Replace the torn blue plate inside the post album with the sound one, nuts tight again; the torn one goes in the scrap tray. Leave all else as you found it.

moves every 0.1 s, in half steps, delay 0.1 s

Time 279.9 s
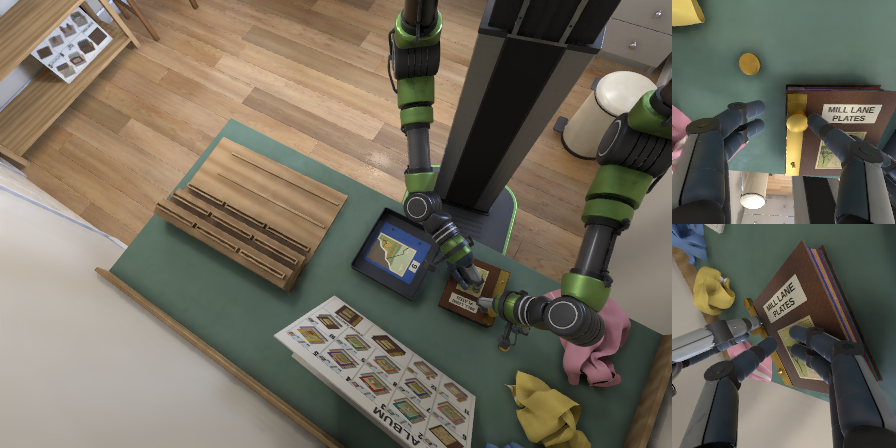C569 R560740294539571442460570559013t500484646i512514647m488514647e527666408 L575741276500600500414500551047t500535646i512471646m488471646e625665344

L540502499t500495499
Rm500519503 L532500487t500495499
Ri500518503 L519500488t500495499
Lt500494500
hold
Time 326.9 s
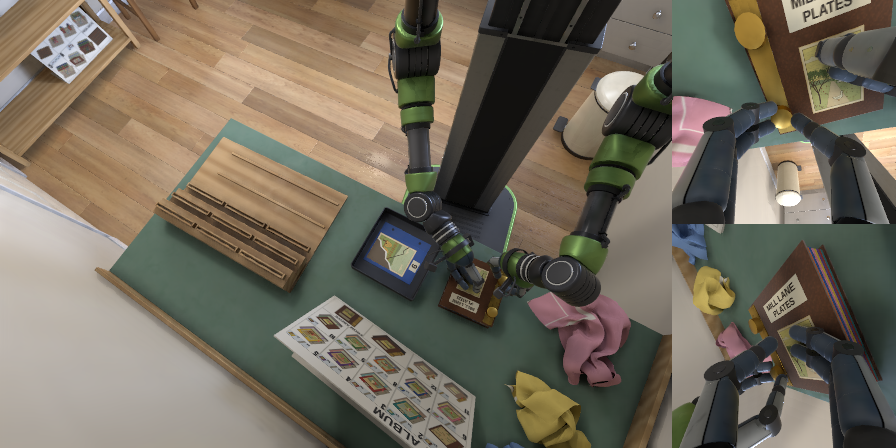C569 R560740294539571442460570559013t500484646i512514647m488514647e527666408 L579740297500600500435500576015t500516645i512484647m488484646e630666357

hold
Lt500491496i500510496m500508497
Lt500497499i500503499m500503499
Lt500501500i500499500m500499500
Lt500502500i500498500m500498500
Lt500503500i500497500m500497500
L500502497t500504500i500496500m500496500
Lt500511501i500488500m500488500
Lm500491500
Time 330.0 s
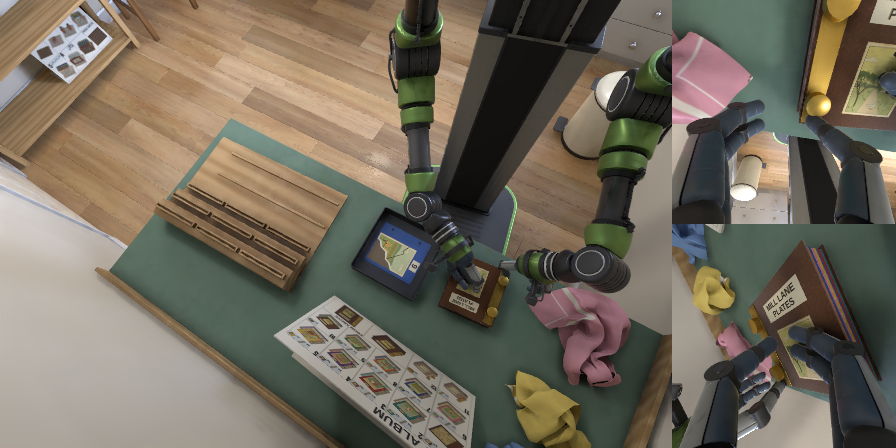C569 R560740294539571442460570559012t500484646i512514646m488514647e527666408 L591741296500600501410500544044t500532646i512471647m488471647e633666366

L491500451t500498500
L474502459
L462502473
L458502489t500503500
Ri500518504m500520504 L460502506
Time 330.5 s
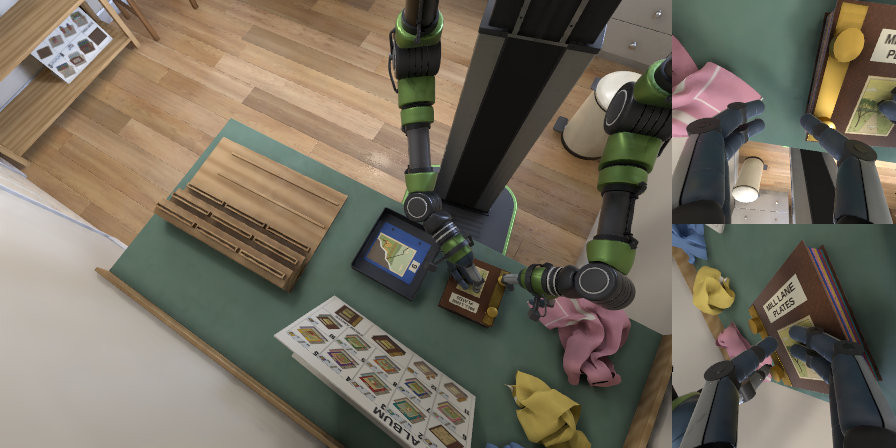C569 R560740294539571442460570559012t500484646i512514647m488514647e527666408 L588741288501600500410500543038t500527645i512471647m488471647e631666359

L469502520t500505501
L480502532t500506501
Ri500518503 L496500541t500506501
L510502547
L523502541
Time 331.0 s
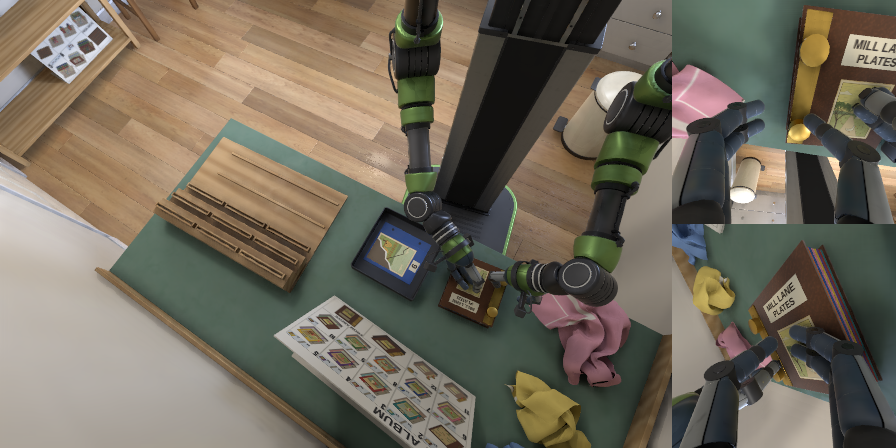C569 R560740294539571442460570559013t500484646i512514647m488514647e527666409 L583741293501600500410501543046t500534646i512471647m488471647e633666363

L533502527t500497500
L538500509t500495499
Rm500519503 L537500493t500494499
L532500476t500493499
L525500462t500493499
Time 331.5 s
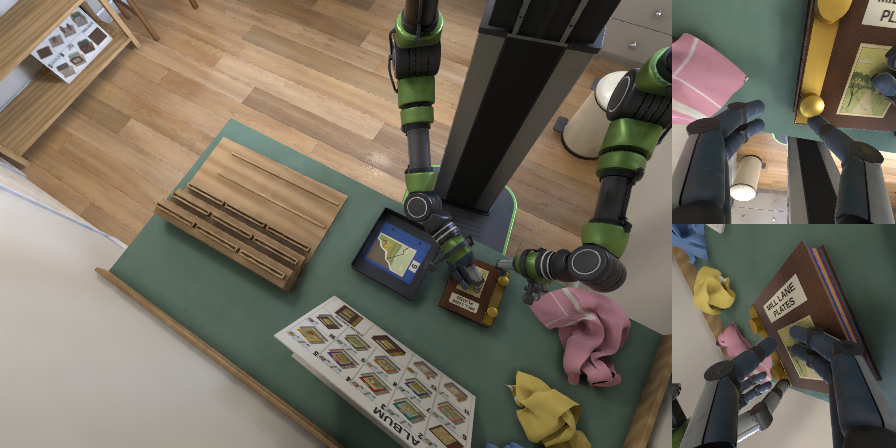C569 R560740294539571442460570559013t500484646i512514647m488514647e527666408 L590741296500600500410500544045t500533646i512471647m488471647e634666367

Ri500517503 L508500452
L491502451
L475502460
L464502476
L459500491t500502500
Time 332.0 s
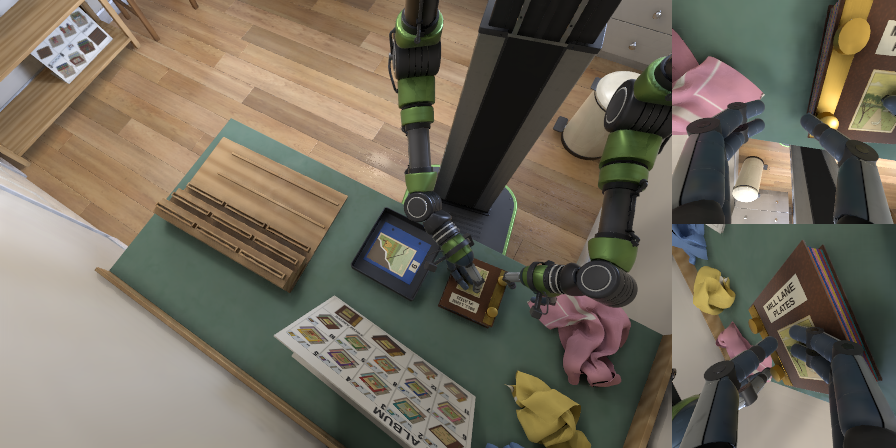C569 R560740294539571442460570559013t500484646i512514647m488514647e527666408 L589741289500600500410500544039t500527645i512471647m488471647e631666360

L460502506t500503501
L469502520
L480502532t500506501
L496500541
L512502546t500504501
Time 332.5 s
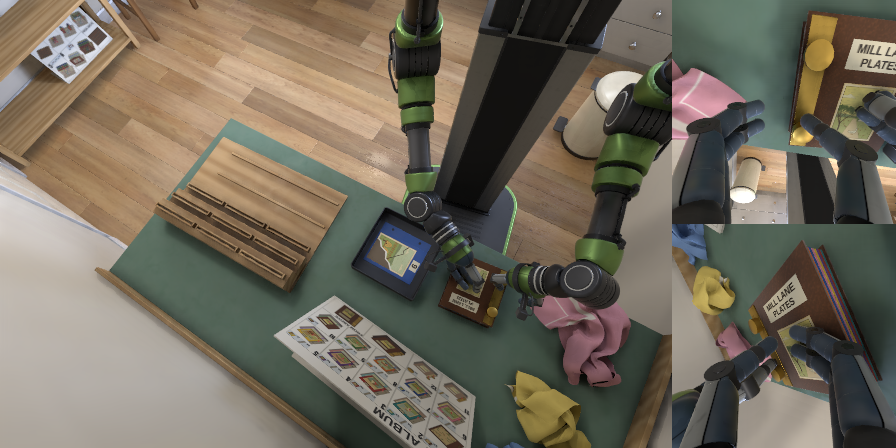C569 R560740294539571442460570559013t500484646i512514647m488514647e527666409 L583741290501600500410501543042t500530645i512471647m488471647e632666361

L526502541
L534502529t500497500
Ri500517502m500519502 L536502510t500495499
L537502496t500494499
L526500490t500493499
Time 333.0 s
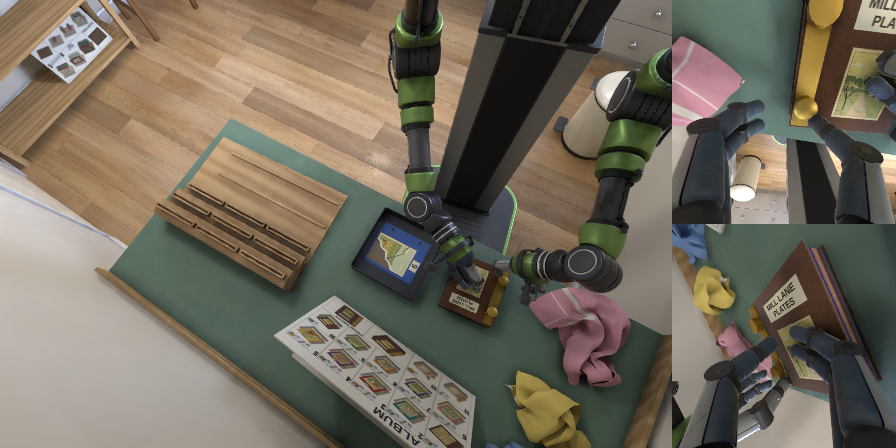C569 R560740294539571442460570559012t500484646i512513646m488513646e527666408 L589741297500600500410500544047t500535646i512471647m488471647e634666367

Lt500493499
Lt500494499
Ri500518504m500520504
hold
Ri500519504 L500502497
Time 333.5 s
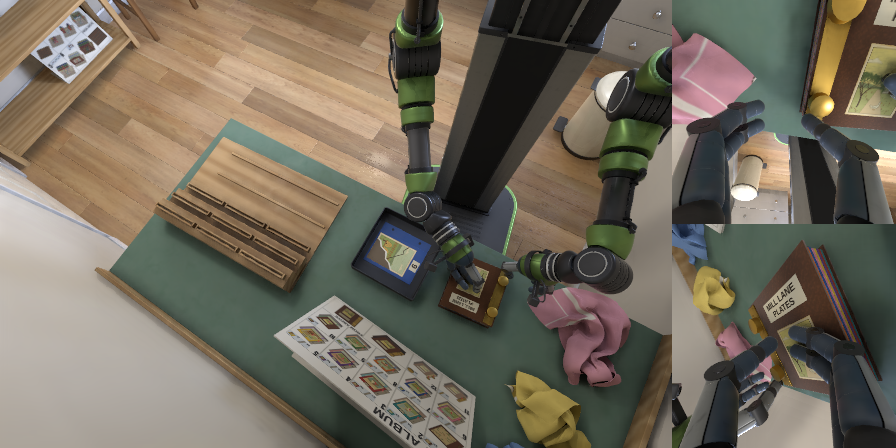C569 R560740294539571442460570559012t500484646i512514646m488514646e527666408 L590741296501600500410500543039t500527645i512471647m488471647e634666367

Rm500520504 L503502489t500501500
L510502475
Rm500520504 L508500464
L498502456t500502501
L484502458
L469502469t500503501
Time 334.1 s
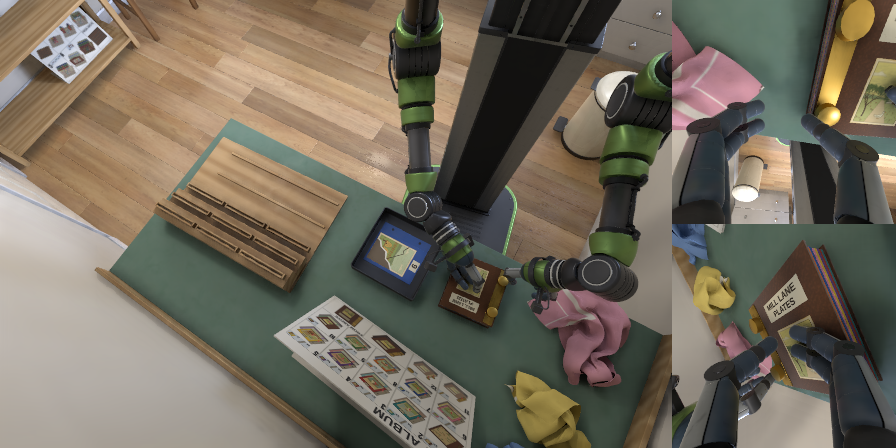C569 R560740294539571442460570559013t500484646i512514647m488514647e527666408 L591741291500600500410500543040t500528645i512471647m488471647e632666362

L461500484t500503500
Ri500518504 L459500499
L464500514t500504500
L473502527
L488502535
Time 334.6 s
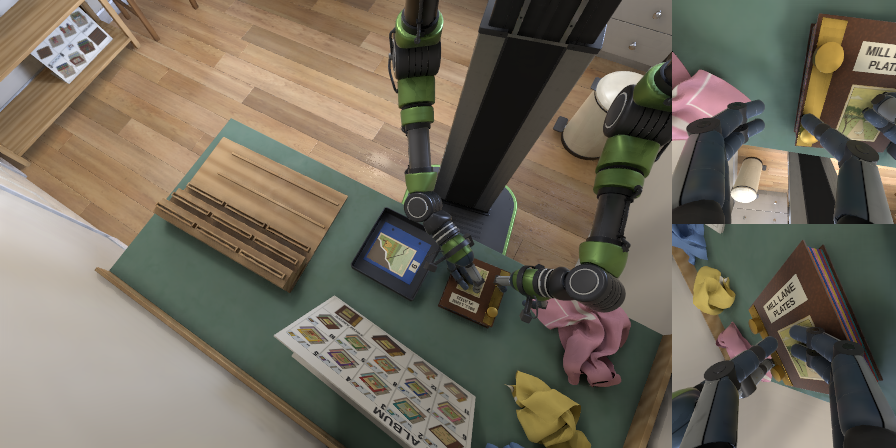C569 R560740294539571442460570559013t500484646i512515647m488514647e527666408 L584741289501600500410501543041t500529645i512471647m488471647e631666359

Ri500517503 L503502543t500503501
L518502543
L529502535t500498500
L537502520t500495499
Rm500519504 L540502502t500494499
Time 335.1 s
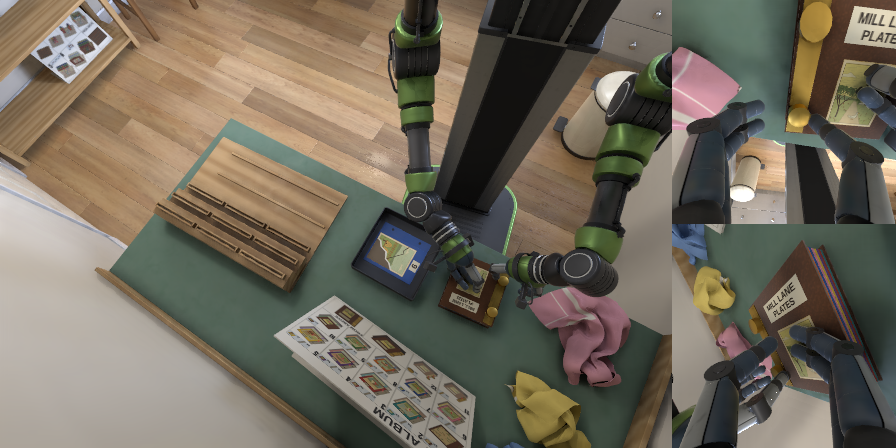C569 R560740294539571442460570559013t500484646i512514647m488514647e527666408 L585741296500600500410500543048t500536646i512471647m488471647e634666366

L538502485t500492499
Ri500517503 L530500468t500492499
L516500456t500492499
Rm500519503 L501500450t500495499
L484500455
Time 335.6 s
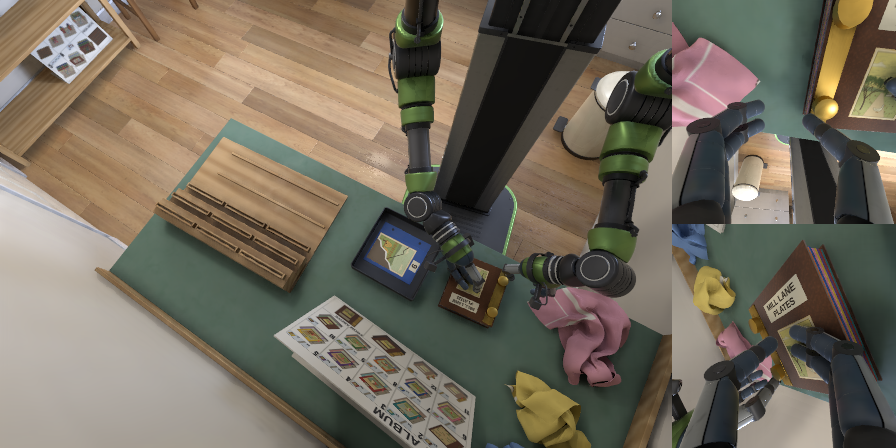C569 R560740294539571442460570559013t500484646i512514647m488514647e527666408 L591741293500600500410500544039t500527645i512471647m488471647e632666363

L471502467t500501500
L463500483t500503501
L460500498t500504501
L465500512
L475502526
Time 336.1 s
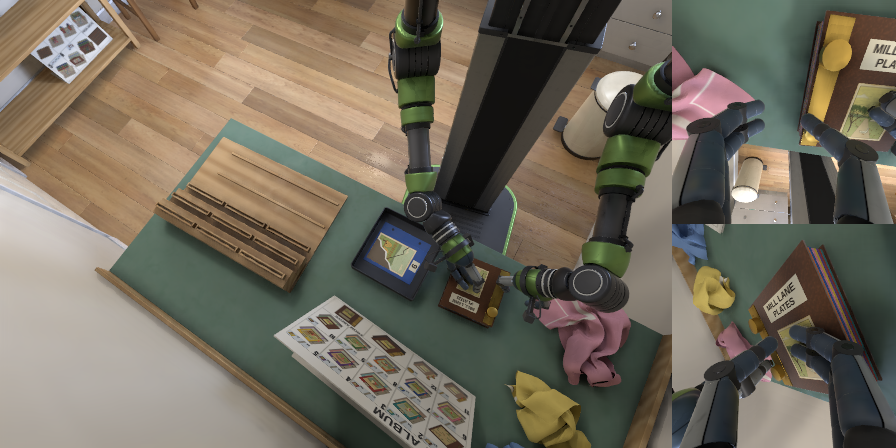C569 R560740294539571442460570559013t500484646i512514647m488514647e527666408 L585741288501600500410501543040t500528645i512471647m488471647e631666359

Ri500516503 L488502535t500503501
L502502544t500504500
L519504545t500502500
Rm500519503 L531504537
L537502520t500495499
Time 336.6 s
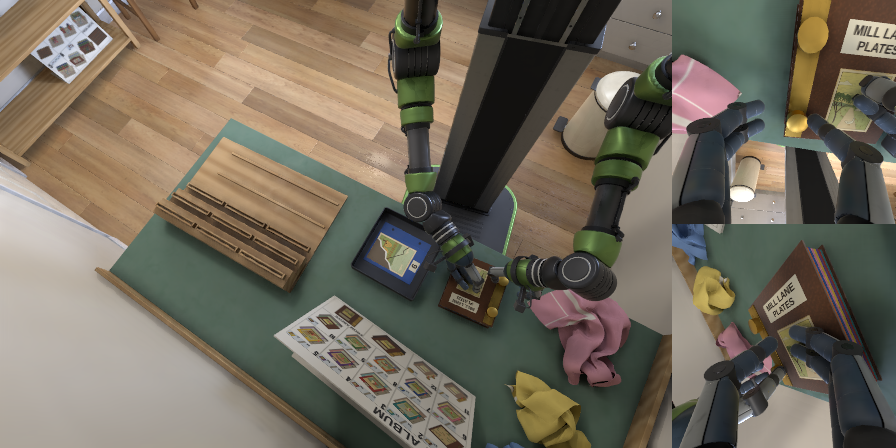C569 R560740294539571442460570559013t500484646i512514647m488514647e527666408 L585741296501600500410500543048t500536646i512471647m488471647e634666365

L540500502t500494499
L538500485t500493499
Ri500517502m500519502 L530502468t500493499
L516502456t500493499
L501500450
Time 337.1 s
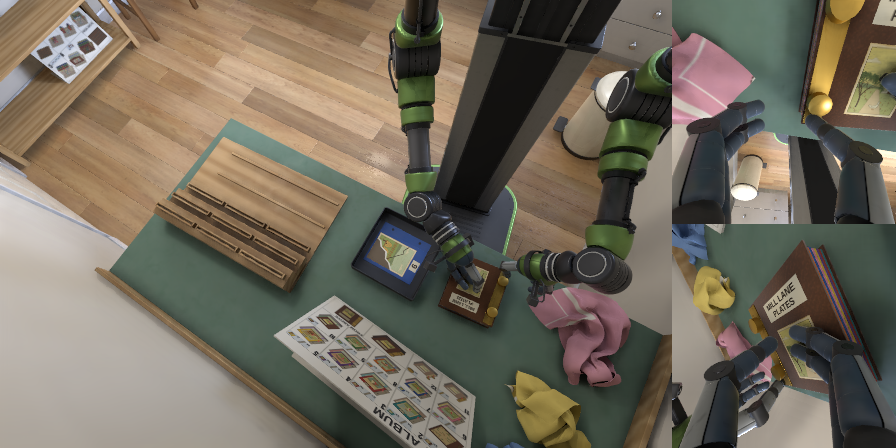C569 R560740294539571442460570559012t500484646i512513646m488513646e527666408 L591741294500600501410500544040t500528645i512471647m488471647e633666365

L484500455t500498500
Rm500520504 L471500467t500501501
L463502483t500503501
Ri500518504 L460502498
L465500512
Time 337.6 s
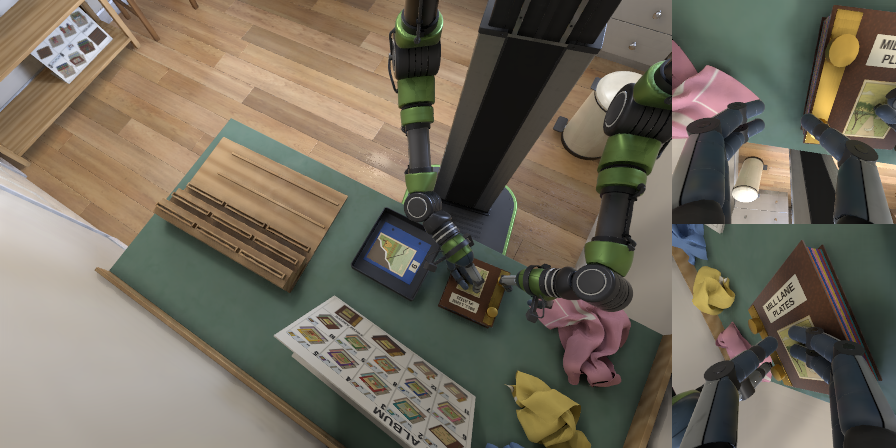C569 R560740294539571442460570559012t500484646i512513646m488513646e527666408 L587741288501600500410501543040t500528645i512471647m488471647e631666359

Rm500520504 L475500526t500503500
Ri500518504 L486500529t500504500
Rm500520504
Lt500503500
hold
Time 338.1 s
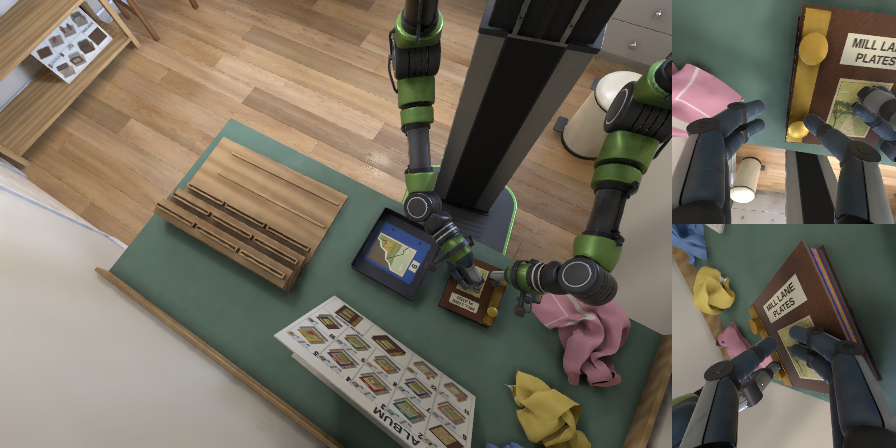C569 R560740294539571442460570559013t500484646i512514647m488514647e527666408 L582740292501600500410501543044t500532645i512471647m488471647e632666361

L503504503t500499501
hold
L501504504t500497500
L506502519
L511502533t500496500
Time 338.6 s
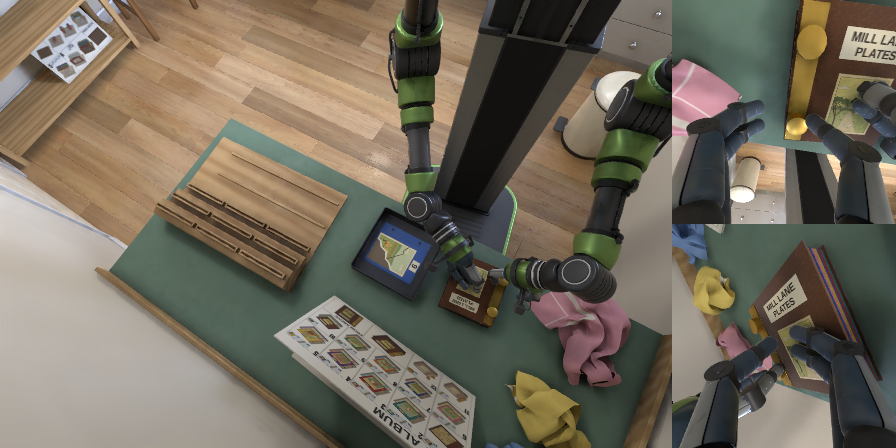C569 R560740294539571442460570559013t500484646i512514647m488514647e527666408 L582741293500600500410500543045t500533646i512471647m488471647e632666362

L524502535t500496500
L535504527t500495499
L542502508t500495499
L541502492
L533500473t500496499
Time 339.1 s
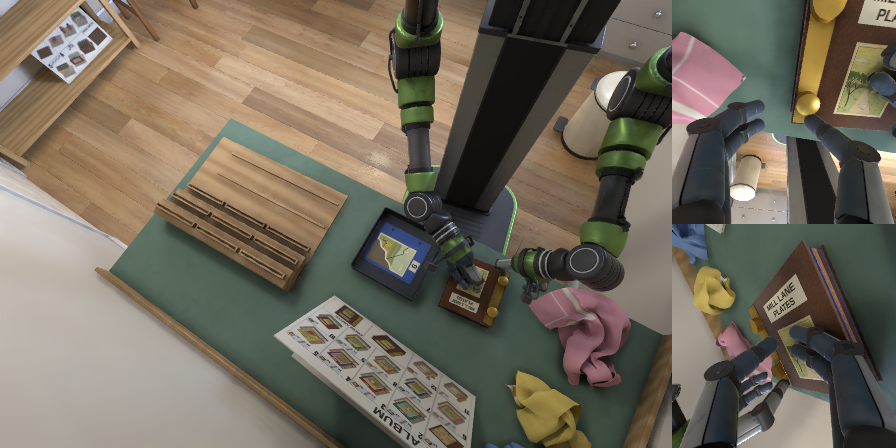C569 R560740294539571442460570559013t500484646i512514647m488514647e527666408 L589741297500600500410500543042t500530646i512471647m488471647e634666368

L525502462
L508502455
L492502456t500501500
L475500463t500502501
L464500476
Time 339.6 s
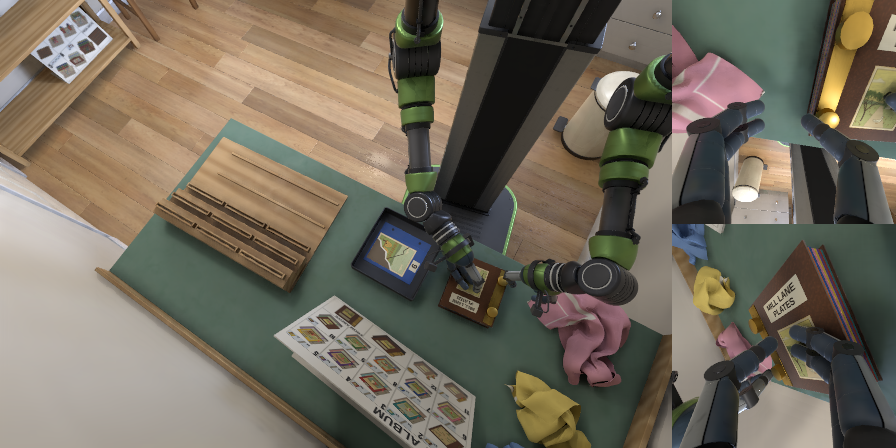C569 R560740294539571442460570559013t500484646i512514647m488514647e527666408 L589741289501600500410500543040t500528645i512471647m488471647e632666361

L458500489t500502501
Ri500517503 L459502505
L469502520t500505501
L481502533
L498502542t500505500
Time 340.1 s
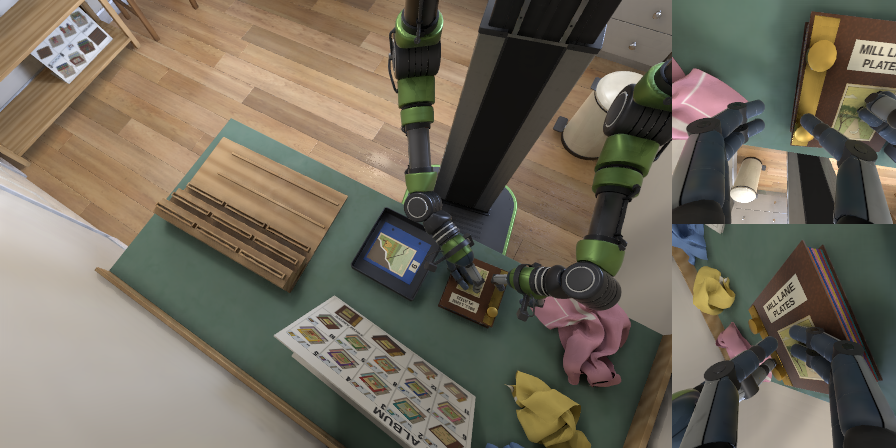C569 R560740294539571442460570559013t500484646i512514647m488514647e527666409 L583740291500600500410501543043t500531646i512471647m488471647e631666360

L510502547t500504500
L525504542
L532502530t500497500
Rm500519504 L539502510t500496499
L537502493t500495499
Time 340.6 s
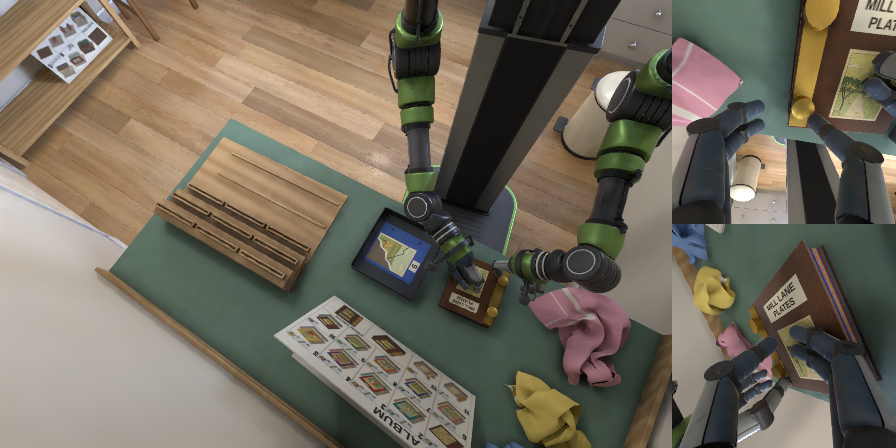C569 R560740294539571442460570559013t500484646i512514647m488514647e527666408 L587741297500600500410500543046t500534646i512471647m488471647e634666367

L532502476
Rm500519503 L523502463t500496500
L509500454
L491500451t500498500
L475500460
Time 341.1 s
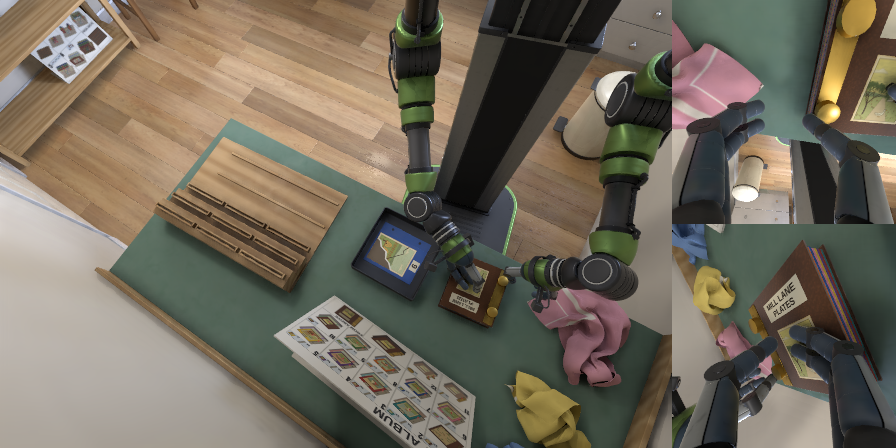C569 R560740294539571442460570559013t500484646i512514647m488514647e527666408 L591741291500600500410500543041t500529645i512471647m488471647e632666363

L463502474t500501500
L458502489
L459502505
L468500521t500503501
Rm500518503 L478502533t500504501
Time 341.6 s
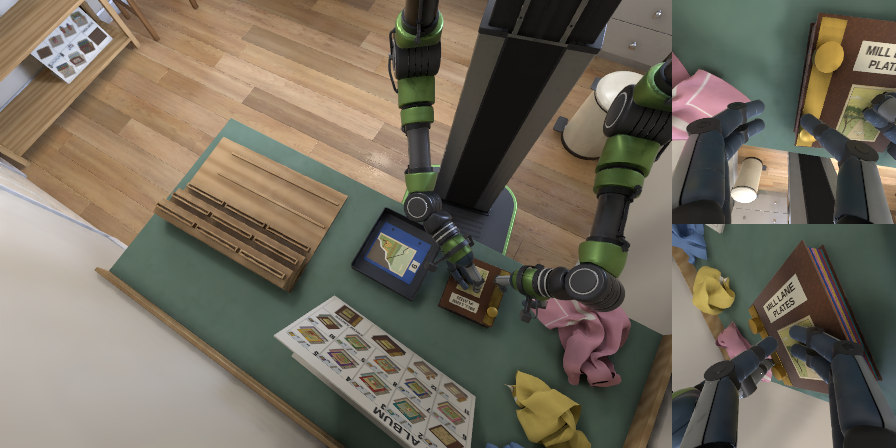C569 R560740294539571442460570559013t500484646i512514647m488514647e527666408 L584741289501600500410501543039t500527645i512471647m488471647e631666359

L481502542t500505501
L478504544501498501500
L481504533500478500500
L486502515500456500500t500499500
L494502505500438500500
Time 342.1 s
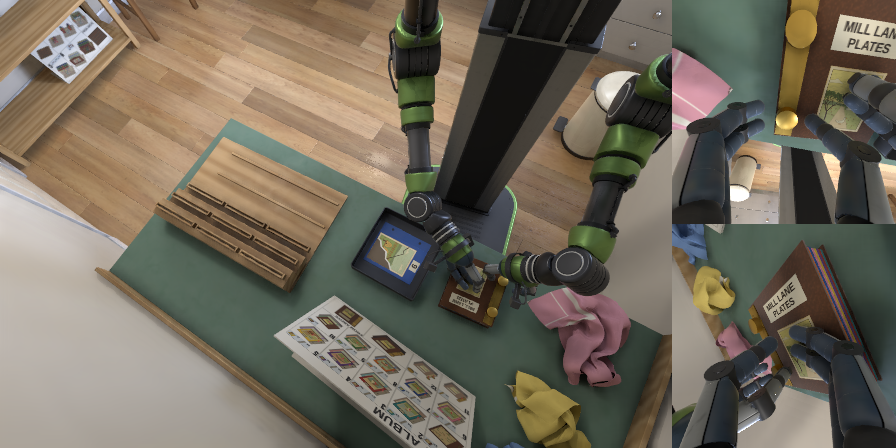C569 R560740294539571442460570559013t500484646i512514647m488514647e527666408 L580741296501600500406501534044t500532646i512471647m488471647e634666365

L496502501501434501500
L497502500500450503500
hold
Ri500517502m500519502 Lt500499500
hold
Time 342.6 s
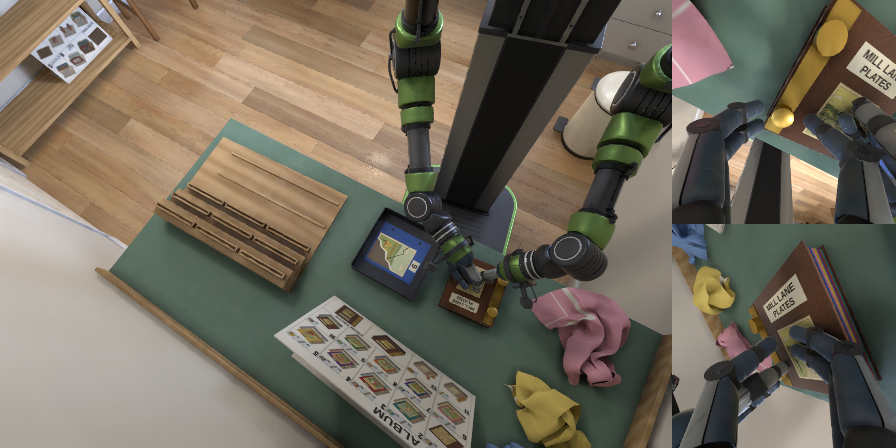C569 R560740294539571442460570559012t500484646i512514647m488514647e527666408 L579741296500600500400500503043t500531646i512471647m488471647e637666369

hold
hold
Ri500518504 L500502497t500494500i500506500m500505500
Rm500520504 L502502496500500497500
Ri500519504 Lt500494500i500506500m500505500
Lt500494500i500506500m500505500
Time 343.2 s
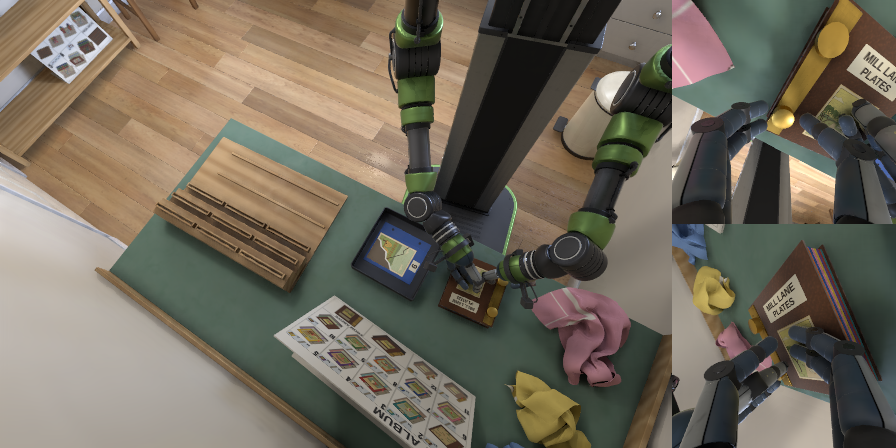C569 R560740294539571442460570559012t500484646i512514646m488514646e527666408 L580741296501600500400501503031t500524646i512477647m488476647e637666369

Rm500520504 Lt500494500i500506500m500505500
Lt500494500i500506500m500505500
Rm500520504 Lt500494500i500506500m500505500
Lt500499500i500506500m500505500
Rm500520504 Lt500500499i500506499m500505500
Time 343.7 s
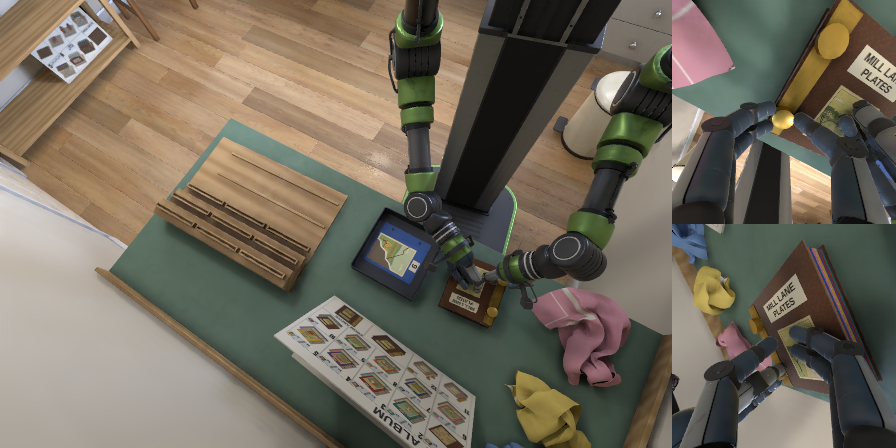C569 R560740294539571442460570559013t500484646i512514646m488514647e527666408 L580741296501600500400501503019t500519646i512484647m488482647e636666369

Ri500519504 Li500501499m500502500
Lt500488496i500507497m500506498
Lt500479492i500512495m500511495
Lt500474488i500518493m500517493
L501500499500502500500
Ri500518504 L501500499500516500500i500518493m500517493
L501500499501530501500
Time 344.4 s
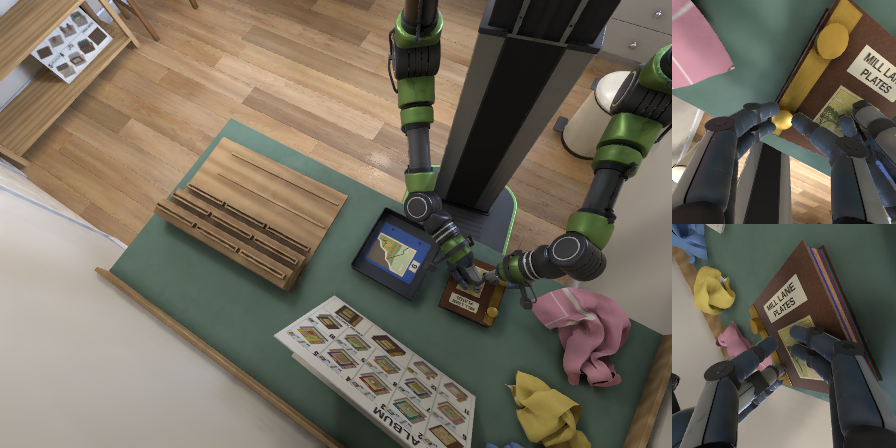C569 R560740294539571442460570559013t500484646i512514647m488514647e527666408 L579741296501600500400501504014t500517645i512486646m488484646e636666369

L501500499501542501500
Rm500519503 L503500500500546500500
Ri500517503 L503500500500550500500
L503500500501550499500
L503500500501550499500
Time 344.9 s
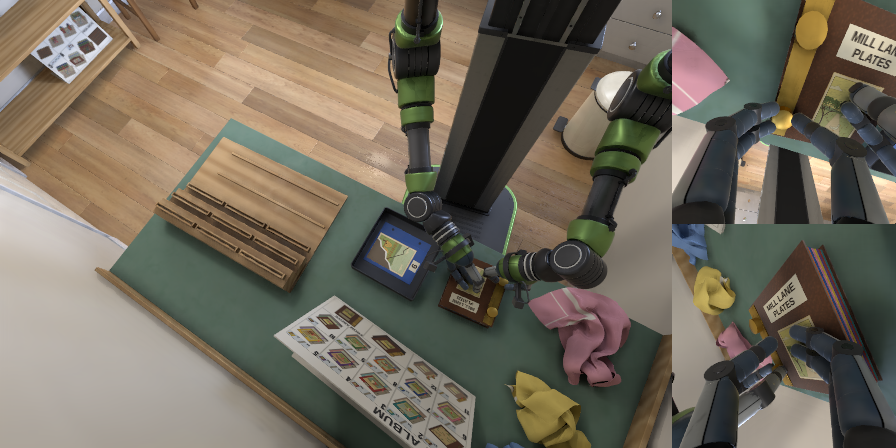C569 R560740294539571442460570559013t500484646i512514647m488514647e527666408 L579741296500600499406501533014t500517645i512486646m488485646e634666364

L503500500501550499500
L503500500503550500500
Ri500517502 L503500500503550500500
L503500500503550500500
Rm500519503 L504500499500548500500
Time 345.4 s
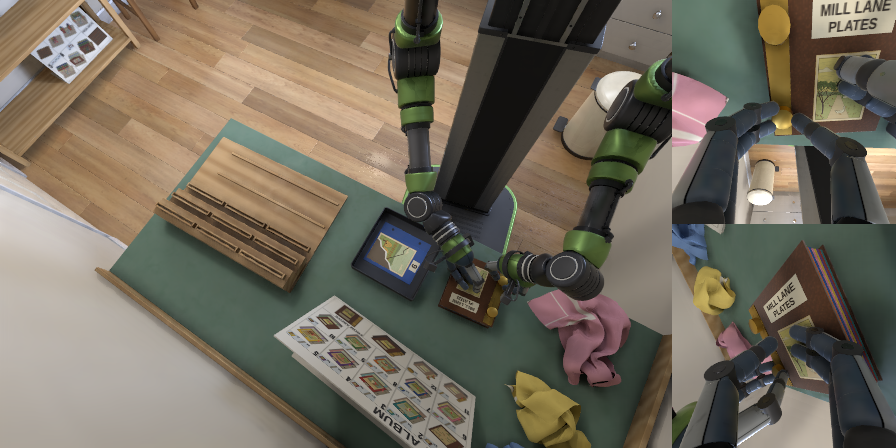C569 R560740294539571442460570559013t500484646i512514647m488514647e527666408 L579741296500600500422500563014t500516645i512485647m488485646e631666359

L503502497500536500500t500478490i500520491m500515493
hold
Lt500481492m500514494
Li500514493m500512495
hold
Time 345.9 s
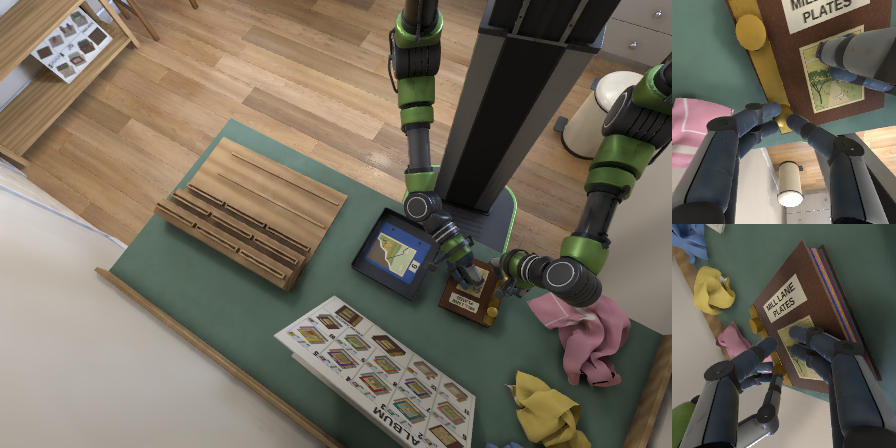C569 R560740294539571442460570559012t500484646i512514647m488514647e527666408 L580740296500600500435500576006t500511643i512488646m488487645e630666357

Lt500483492i500515493m500513495
L500502497500500500500
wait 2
Ri500518503
L500502497500500500500
hold
Ri500519504
hold
Lt500483492
Lt500491496i500507496m500506497
Ri500518503 Lt500505501i500495500m500494500
Lt500515503i500487501m500487502
Lt500517503i500485501m500486502
Lt500516502i500489501
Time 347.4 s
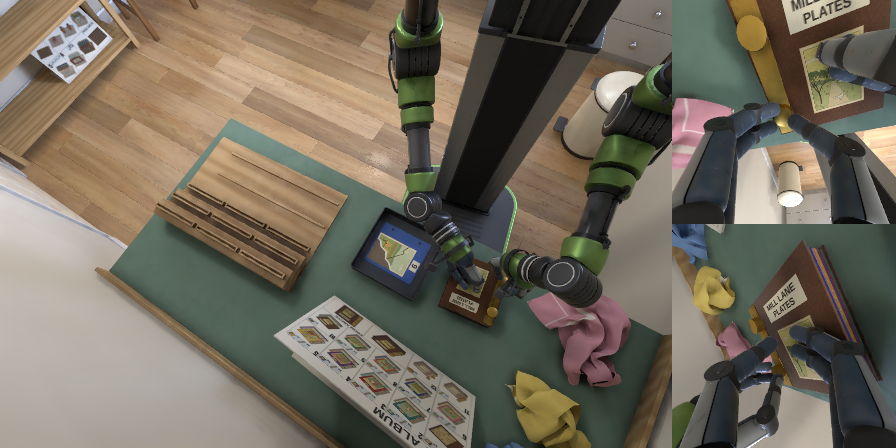C569 R560740294539571442460570559013t500484646i512514647m488514647e527666408 L580740296500600500435500576021t500519644i512482646m488480646e630666357

L499500499t500506500m500496500
Lt500501500i500499500
Lt500498500
hold
L500502500500498500500
L501506499501486499500
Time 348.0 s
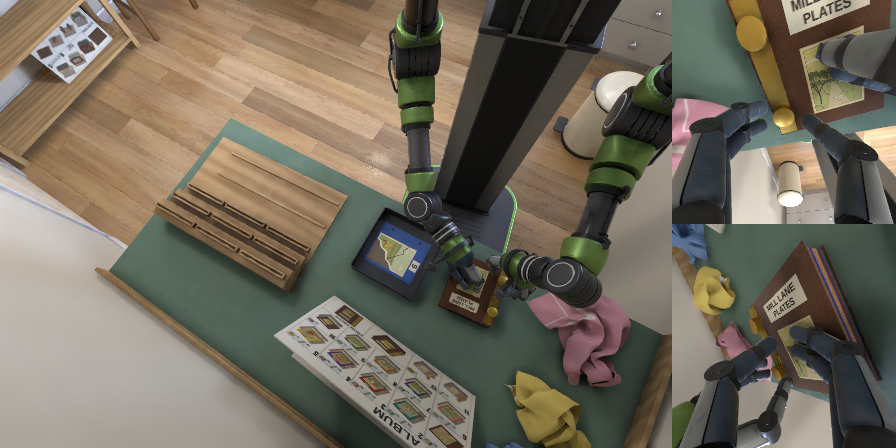C569 R560740294539571442460570559013t500484646i512514647m488514647e527666408 L579740296500600500435500576036t500527645i512474646m488474647e630666357

L503510500501470499500
L503510500501452499500
L500508500499442499500
L500504497499436499500
Ri500517503 L500502497500434500500
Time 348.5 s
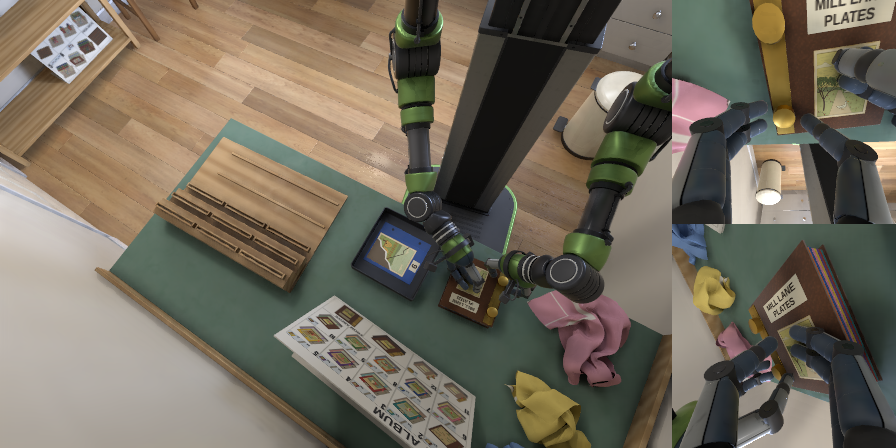C569 R560740294539571442460570559013t500484646i512514647m488514647e527666408 L580741296501600500417501556036t500527645i512474646m488474647e632666361

L500502497500432500500
L499504499500434500500
L499506499499442501500
L499508499499454501500
L500506497499472501500
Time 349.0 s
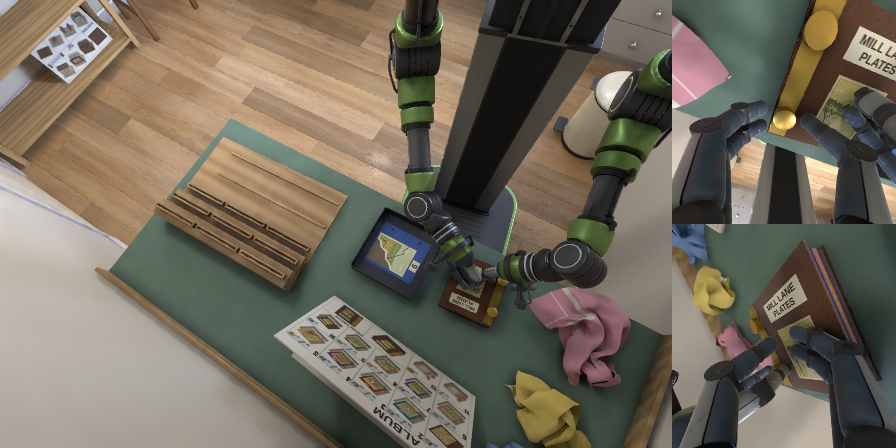C569 R560740294539571442460570559013t500484646i512514647m488514647e527666408 L580742296501600501401501513036t500527645i512474646m488474647e636666368

L501506499500486500500
hold
hold
hold
Ri500517502 L500504497499500499500t500496500i500505500m500505500
L500502497
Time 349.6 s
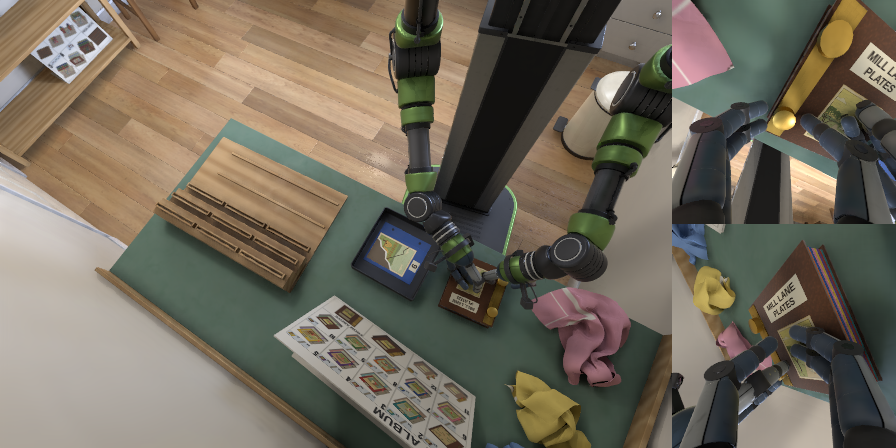C569 R560740294539571442460570559013t500484646i512514647m488514647e527666408 L580742296500600500400500503035t500527645i512475646m488475647e636666369

Lt500496500m500505500
Lt500496500i500505500m500501500
Lt500496500i500505500
Ri500518504 L499502499t500496500
Lt500496500i500505500
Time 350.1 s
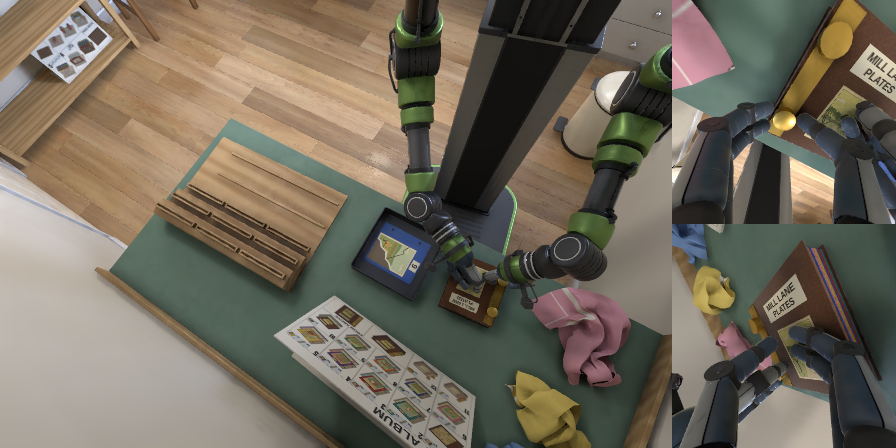C569 R560740294539571442460570559012t500484646i512513646m488514647e527666408 L580742296500600500400500503025t500522645i512482646m488478647e636666369

Lt500496500i500505500
Lt500501500
Ri500518503 Lt500499500i500501500m500501500
Lt500491497i500506497m500508498
L499502499501502499500t500482493i500513495m500514496
L499502499501516499500t500477489i500517492m500518493
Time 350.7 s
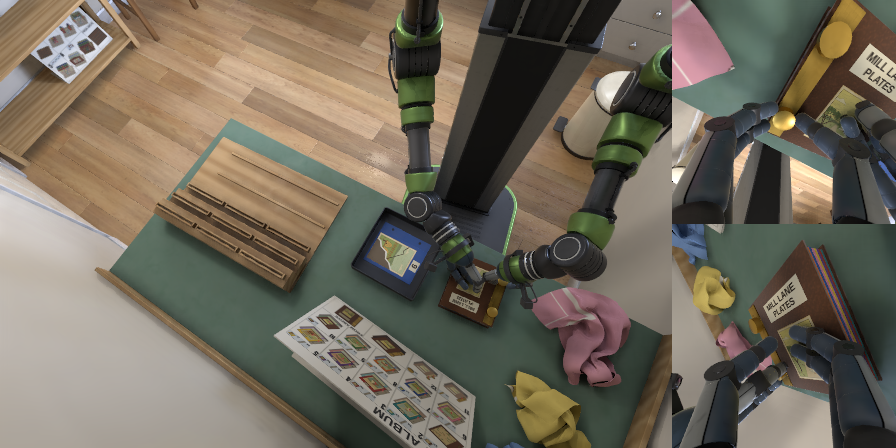C569 R560740294539571442460570559013t500484646i512514647m488514647e527666408 L580742296500600500400500504019t500519645i512486646m488480646e636666369

L500502500500530500500t500479490m500515494
L501502501500542500500t500479491i500517493m500516494
Ri500518504 L503500503500546500500i500515494
L503500503503548500500m500514495
L504500502503550500500
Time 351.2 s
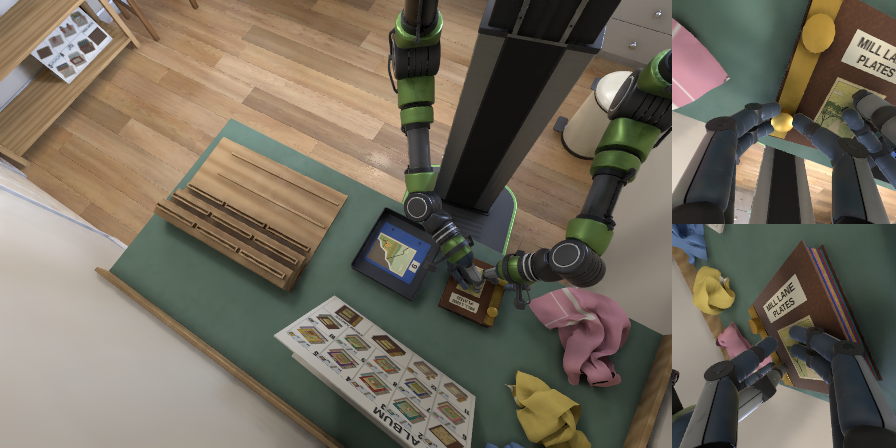C569 R560740294539571442460570559013t500484646i512514647m488514647e527666408 L579742296501600499405501530013t500517644i512488646m488484645e634666365

L504500502503550500500
Ri500518503m500520503 L504500502501550499500i500516493m500511496
L503500500501550499500
L503500500503550500500
L501500499501552501500i500519492m500508497
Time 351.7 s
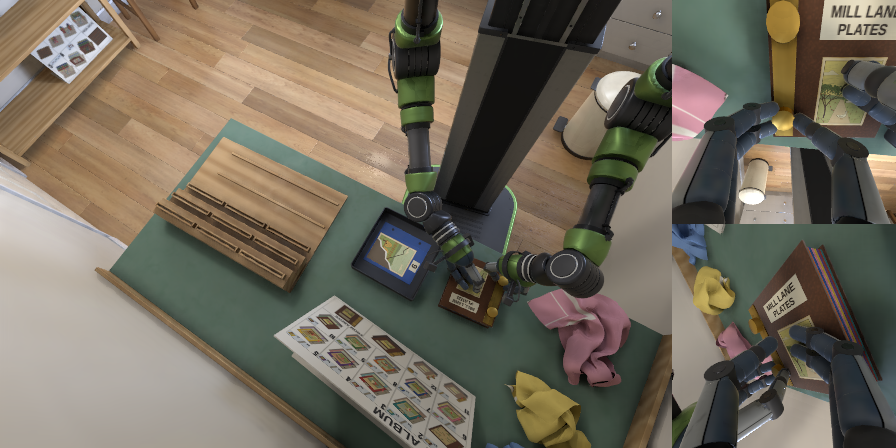C569 R560740294539571442460570559013t500484646i512514647m488514647e527666408 L580742296501600500418501557014t500517644i512485646m488487645e632666360

L501500499501550501500
L500502497501536501500
Li500524490m500504498
hold
Li500522491
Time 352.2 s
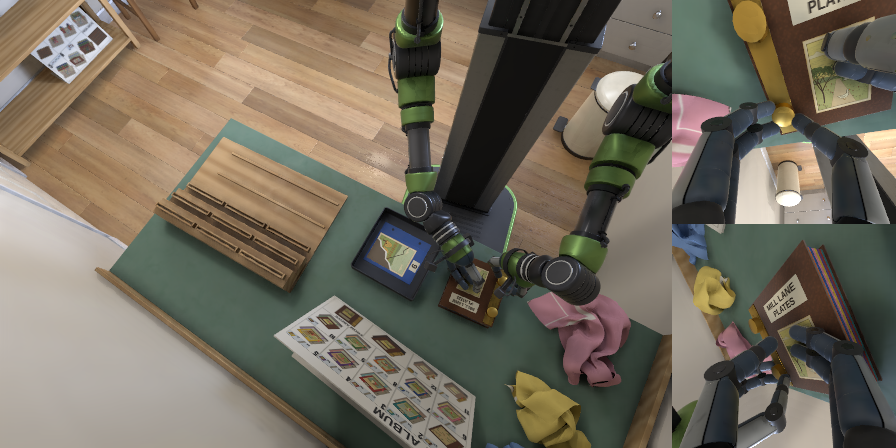C569 R560740294539571442460570559013t500484646i512514647m488514647e527666408 L580742297501600500434501575014t500517644i512482647m488489644e630666358

hold
L497502494501504501500
hold
Li500525490m500503499
L500502497500500500500
hold
Li500527488
hold
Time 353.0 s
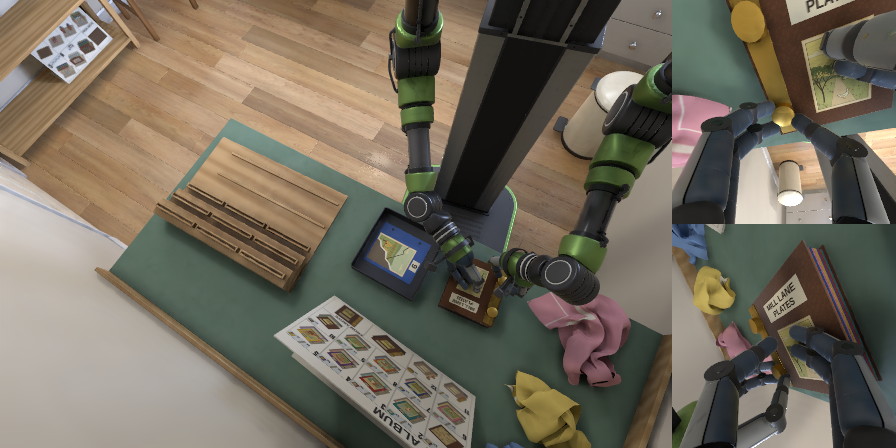C569 R560740294539571442460570559013t500484646i512514647m488514647e527666408 L580742297502600499434502575014t500516644i512482647m488489644e631666358

L500502497500500500500
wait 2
Ri500517502
Lt500486494i500520492m500502499
Lt500496499i500506498m500501500
Ri500518503 Lt500501500i500499500m500499500
Lt500502500i500497500m500498500
